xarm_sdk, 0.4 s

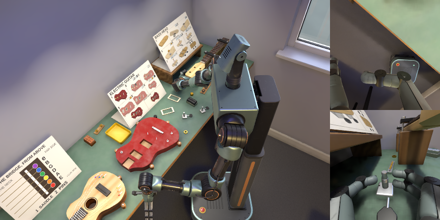R 220 -788 37, -45 -88 -16, -89 45 -1, 28, tips 0 -23 130, 12 22 131, -12 22 131. L 465 322 62, 0 0 -100, 0 -100 0, 55, tips 0 -28 107, 12 -100 131, -12 -100 131. Base. Camera 283 937 1497, 7 -67 -74, -100 -3 -6
right.set_servo_cartesian([220.1, -787.5, 36.6, -177.1, -80.9, -119.7])
right.set_gripper_position(190)
right.move_thumb(0.0, -23.3, 129.7)
right.move_index(11.5, 22.0, 130.5)
right.move_middle(-11.5, 21.9, 130.6)
left.set_servo_cartesian([465.1, 321.9, 62.4, -180.0, 0.1, 0.0])
left.set_gripper_position(369)
left.move_thumb(0.0, -28.1, 106.6)
left.move_index(11.5, -99.9, 131.3)
left.move_middle(-11.5, -99.9, 131.3)
base.move(0.0, 0.0, 0.0)

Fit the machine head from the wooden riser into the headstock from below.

right.set_servo_cartesian([220.1, -787.1, 36.8, -177.3, -80.9, -119.6])
right.set_gripper_position(117)
right.move_thumb(0.0, -17.3, 129.7)
right.move_index(11.5, 17.0, 130.5)
right.move_middle(-11.5, 16.9, 130.6)
left.set_servo_cartesian([465.0, 322.1, 62.4, -180.1, 0.1, 0.0])
left.set_gripper_position(373)
left.move_thumb(0.0, -28.1, 107.0)
left.move_index(11.5, -100.2, 131.1)
left.move_middle(-11.5, -100.2, 131.1)
